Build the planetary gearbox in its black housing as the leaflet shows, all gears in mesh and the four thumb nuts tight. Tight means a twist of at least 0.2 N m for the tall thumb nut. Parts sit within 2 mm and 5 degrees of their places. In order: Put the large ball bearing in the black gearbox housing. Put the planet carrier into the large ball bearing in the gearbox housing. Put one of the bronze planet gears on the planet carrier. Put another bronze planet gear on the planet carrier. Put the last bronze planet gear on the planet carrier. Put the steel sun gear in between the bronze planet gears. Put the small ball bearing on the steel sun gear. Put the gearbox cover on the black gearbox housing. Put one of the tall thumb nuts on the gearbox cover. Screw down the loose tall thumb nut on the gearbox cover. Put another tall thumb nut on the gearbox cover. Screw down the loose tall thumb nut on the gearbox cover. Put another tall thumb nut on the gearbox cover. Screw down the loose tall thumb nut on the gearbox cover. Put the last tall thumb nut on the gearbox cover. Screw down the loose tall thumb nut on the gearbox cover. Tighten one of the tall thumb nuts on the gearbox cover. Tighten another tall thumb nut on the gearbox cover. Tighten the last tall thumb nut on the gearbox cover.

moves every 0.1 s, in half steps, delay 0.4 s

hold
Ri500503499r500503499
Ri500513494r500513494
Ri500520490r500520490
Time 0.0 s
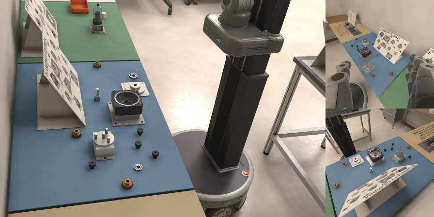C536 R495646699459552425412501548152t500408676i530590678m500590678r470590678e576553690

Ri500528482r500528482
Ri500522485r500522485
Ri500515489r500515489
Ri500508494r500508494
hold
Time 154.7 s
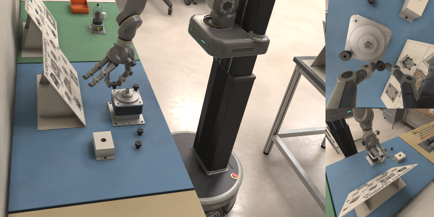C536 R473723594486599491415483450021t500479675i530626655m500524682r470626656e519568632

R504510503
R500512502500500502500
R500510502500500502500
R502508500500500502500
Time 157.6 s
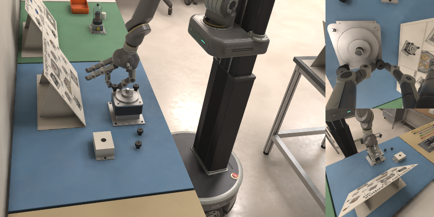C536 R474727596474596499404474496019t500480673i530626655m500523682r470626656e531570606

R502508490500570500500t500495505
R502510488502570500500t500494504
R502512490504570503500e517538448
R499512492504570503500e510538455
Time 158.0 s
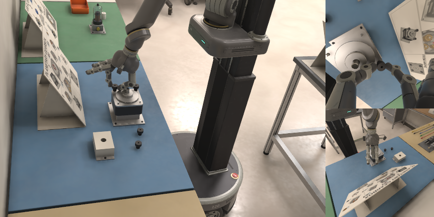C536 R475727594475596509410474535021t500480673i530626655m500525683r470626656e537572597

R497512493502562500500e505536462
R499512496502534500500t500493503
R501512496502510502500
hold
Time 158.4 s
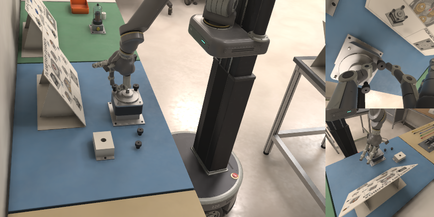C536 R475726593484597520439475575021t500481676i530626655m500526683r470626656e540577589

hold
R500512498502516500500t500495502m500492498r500501499
R499512496502532500500t500499501m500498500
R499512496502536500500t500499500m500501500r500501500
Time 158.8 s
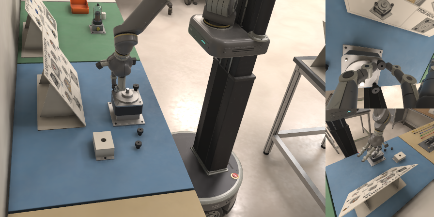C536 R474726593490597524463474589021t500482676i530626655m500526683r470626656e541581585

R498508498500534500500t500497500m500502499
R498492500500522500500t500494501m500502499
R498476502t500491501m500504498
R498464510500500502500t500484501i500499501m500507496r500499501
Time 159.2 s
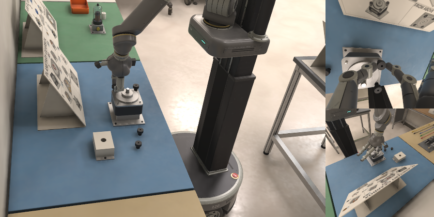C536 R474726592494597525477474594022t500483675i530626655m500528684r470626656e541584582

R497466518496500501500t500479500m500511496
R492480533492500499500t500474500m500516497
R487494549488500498500t500472500i500499501m500521499
R487500553486500498500t500471500m500524499
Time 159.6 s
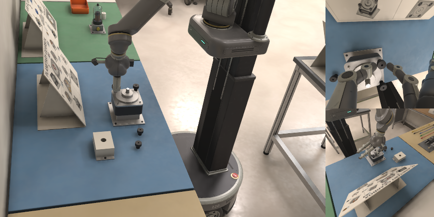C536 R474724592497597526489474596028t500479675i530626655m500530682r470626655e541583582

R488500555486502498500t500473500m500526499
R489502553486502498500t500475499m500522499
R488502555486500498500t500486499
R488502555488500500500t500491500
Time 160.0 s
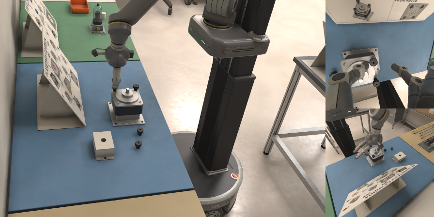C536 R472720600497598519489481598076t500450676i530625656m500550679r470625656e537576593

R489504553488500500500
R492514545488502498500t500498500
R492526537490502498500
R495538519494500499500
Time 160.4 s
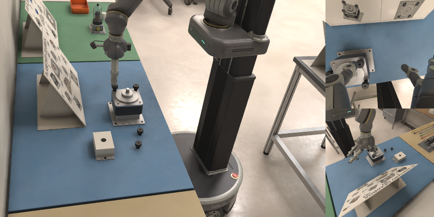C536 R470720610499599510490490599124t500426676i530625657m500573678r470625656e530572602

R499542504
R503526496
R502508498
hold
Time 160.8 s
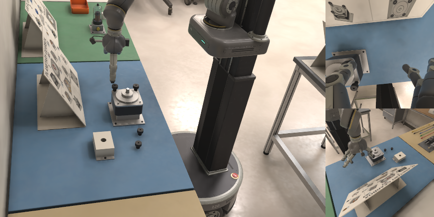C536 R468723620500600502490498600128t500423676i530625657m500575678r470625656e523572613

hold
hold
R514496488498500500500
R528490478
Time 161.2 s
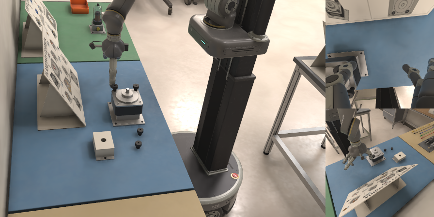C536 R468729620500600501490499599129t500423676i530625657m500575678r470625656e518575614

R530490481
R530496481t500495499
R522498477t500491498
R515498472t500488497
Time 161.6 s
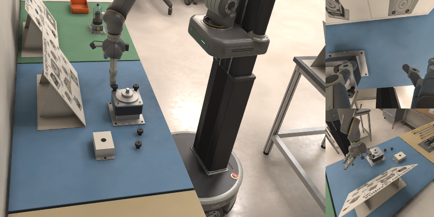C536 R469729620500600500490500599129t500423676i530625657m500575678r470625656e519574614

R504498466t500485497
R492498466t500483496
R479498470t500482496
R469500478t500486496
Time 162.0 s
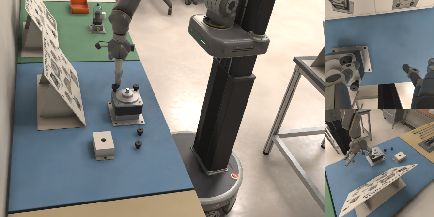C536 R475727617500600500490500600120t500432678i530625657m500575678r470625656e523572613

R471502491
R476502500t500499499
R477502506t500506502
R478502508t500508502
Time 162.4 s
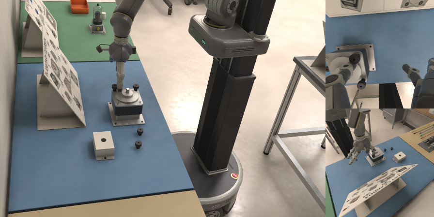C536 R475727611500600500488500599133t500419675i530625657m500575678r470625656e524572610

R481502513t500509503
R486502522t500510503
R497502528t500510503
R507502530t500511503
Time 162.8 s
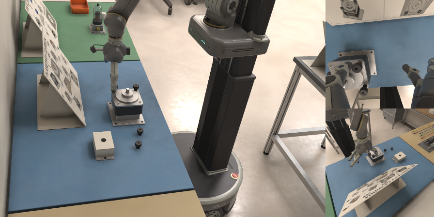C536 R469728610500600500490500599138t500413673i530625657m500575678r470625656e522575609

R518502527t500512503
R527500521t500511503
R533500510
R534500502t500501500
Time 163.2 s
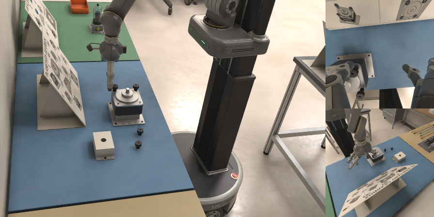C536 R466728613500600500491500600135t500417674i530625657m500575678r470625656e520576611

R529500495t500497499
R526500488t500494498
R522498481t500492498
R519498475t500489498
